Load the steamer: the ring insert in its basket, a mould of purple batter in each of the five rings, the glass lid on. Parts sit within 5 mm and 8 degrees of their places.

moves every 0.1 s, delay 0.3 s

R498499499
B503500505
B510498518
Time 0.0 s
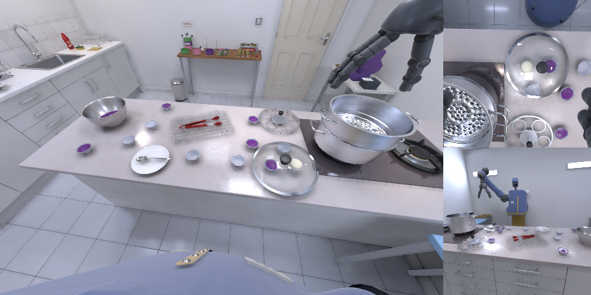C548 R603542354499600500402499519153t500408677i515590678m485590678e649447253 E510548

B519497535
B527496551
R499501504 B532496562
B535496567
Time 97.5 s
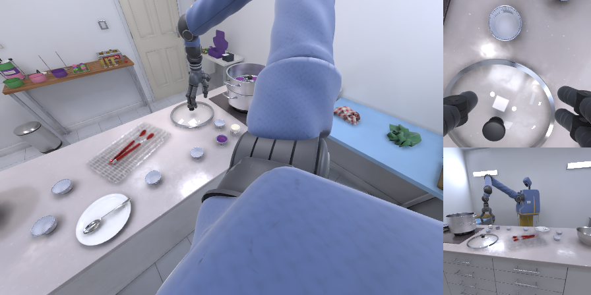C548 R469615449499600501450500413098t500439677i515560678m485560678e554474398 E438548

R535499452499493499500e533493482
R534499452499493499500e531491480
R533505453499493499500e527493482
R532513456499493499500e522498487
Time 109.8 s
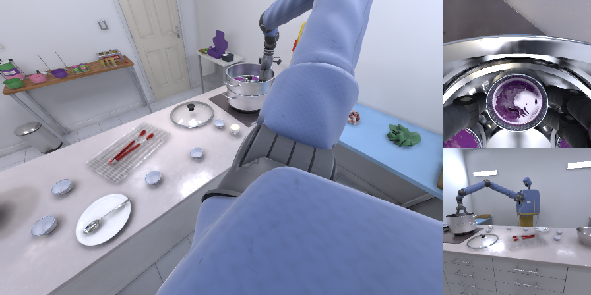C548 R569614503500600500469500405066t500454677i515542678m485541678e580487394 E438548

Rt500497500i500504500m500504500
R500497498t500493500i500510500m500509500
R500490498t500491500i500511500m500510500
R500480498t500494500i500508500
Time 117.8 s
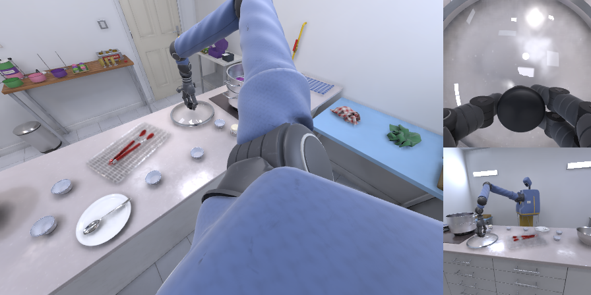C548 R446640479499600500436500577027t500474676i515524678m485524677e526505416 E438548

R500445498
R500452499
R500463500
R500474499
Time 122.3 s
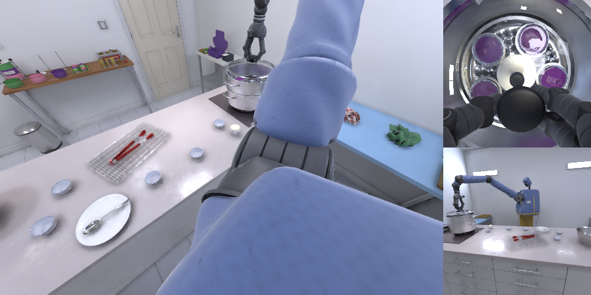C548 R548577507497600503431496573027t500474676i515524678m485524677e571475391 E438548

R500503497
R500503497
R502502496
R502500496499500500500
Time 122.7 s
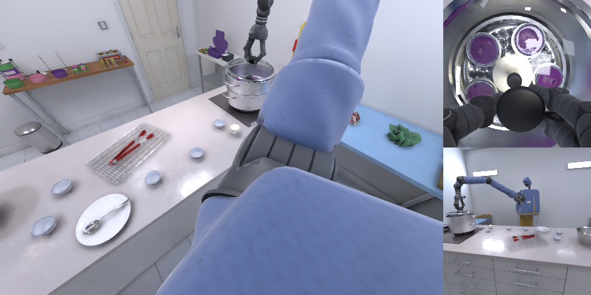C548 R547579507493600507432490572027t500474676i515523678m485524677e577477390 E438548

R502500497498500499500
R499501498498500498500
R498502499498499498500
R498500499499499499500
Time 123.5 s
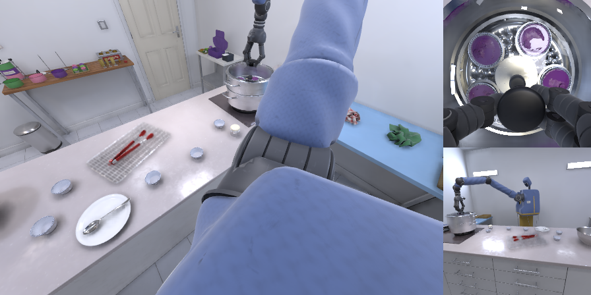C548 R548583507497600501431497572027t500475676i515524678m485524677e570477393 E438548

R501500498t500507498i500493498m500494498
R500501498t500499500i500499500m500499500
Rt500498500i500501500m500501500
Rt500497500i500503500m500503500
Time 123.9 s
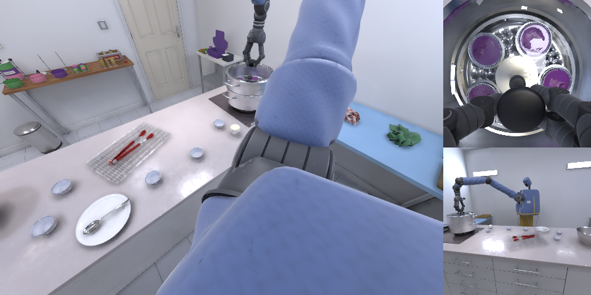C548 R548583507497600501431497573027t500475676i515524678m485524677e570478394 E438548

Rt500497500i500504500m500504500
Rt500492500i500510500m500509500
Rt500481500i500520500m500519500
R501499498t500471500i500527500m500523501
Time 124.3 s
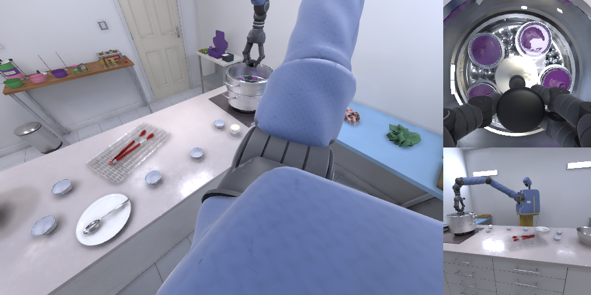C548 R548583507497600501431497573031t500472676i515525677m485526677e570478394 E438548

R501493498t500467498i500523500m500521500
R500484497t500483499i500513500m500513500
R498471495t500497500
R495461492t500505501
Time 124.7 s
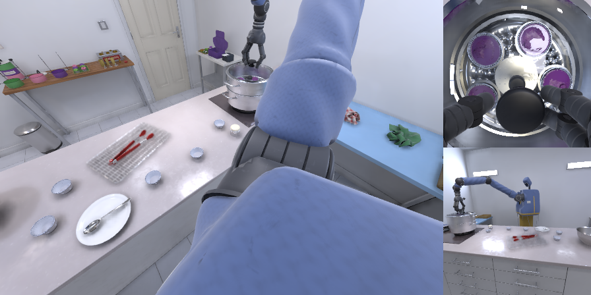C548 R548583507497600501431497573083t500444676i515551678m485549678e570478394 E438548

R489456487t500505501e482480493
R483457482
R481461480
R482466481
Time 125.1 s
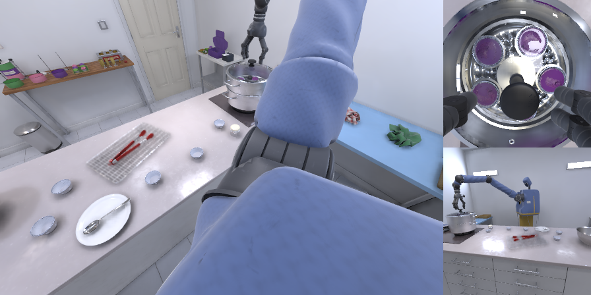C548 R545569505497600502431497573091t500442676i515555678m485555678e567470390 E438548

R487475485
R491483489e487491498
R496491494e488495501
hold
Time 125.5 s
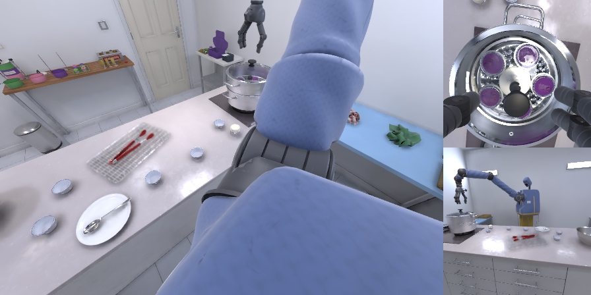C548 R539556499497600502431497573090t500443676i515555678m485555678e565461384 E438548

hold
hold
hold
hold
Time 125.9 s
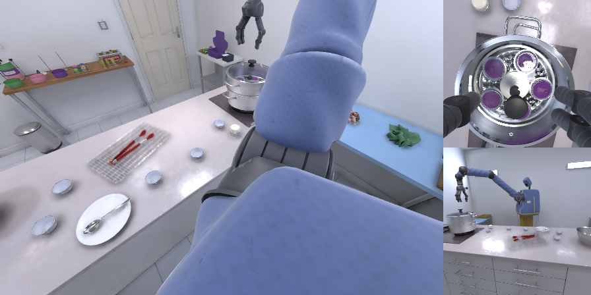C548 R537553497497600501431497573090t500443676i515555678m485555678e563458383 E438548

hold
hold
hold
hold
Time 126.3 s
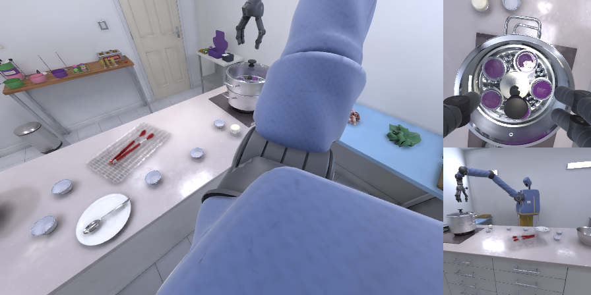C548 R537553497497600501431497573090t500443676i515555678m485555678e563458383 E438548

hold
hold
hold
hold
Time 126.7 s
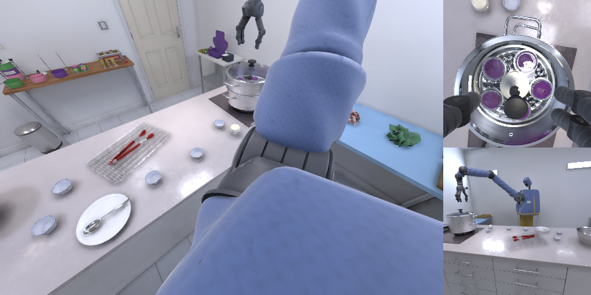C548 R537553497497600501431497573090t500443676i515555678m485555678e563458383 E438548

hold
hold
hold
hold
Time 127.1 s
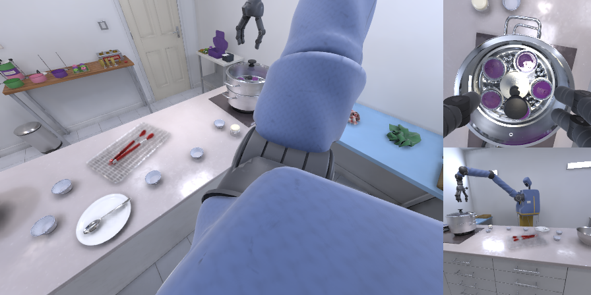C548 R537553497497600501431497573090t500443676i515555678m485555678e563458383 E438548

done
